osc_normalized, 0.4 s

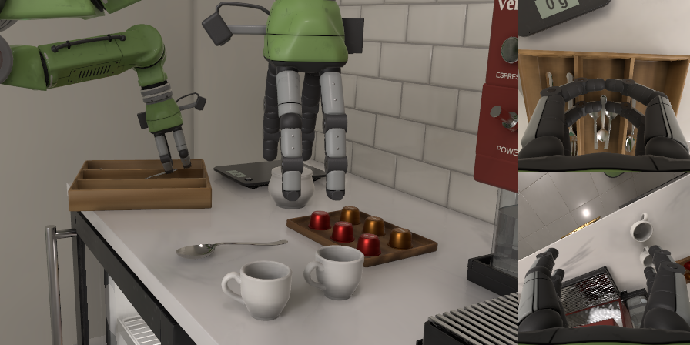R 526 -399 212, 0 0 -100, 39 92 0, 126, tips 18 -74 147, 18 74 147, -18 74 147, -18 -74 147. L 671 267 44, 25 -9 -96, -34 -94 0, 0, tips 18 8 130, 18 -6 130, -18 -10 131, -18 10 131. Camera 219 -867 340, 48 85 -24, 87 -48 2

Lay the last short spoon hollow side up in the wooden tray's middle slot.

[0.000, 0.000, 0.000, 0.000, 0.000, 0.000, -1.00, 0.000, 0.000, 0.000, 0.000, 0.000, 0.000, 0.000, 0.000, 0.000, 0.000, 0.000, 0.000, -0.002, -0.001, -0.034, -0.002, 0.003, -0.005, 1.00, 0.000, 0.000, 0.000, 0.000, 0.000, 0.000, 0.000, 0.000, 0.000, 0.000, 0.000, 0.000]
